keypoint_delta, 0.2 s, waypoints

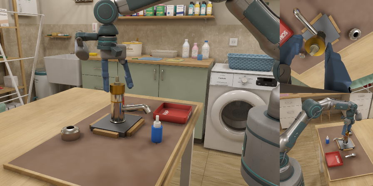R -105 194 770, 0 100 -1, -97 0 -25, 66. Camera 354, 0 26 96, 100 -1 0

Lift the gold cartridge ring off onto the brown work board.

R500500514501499461499499538
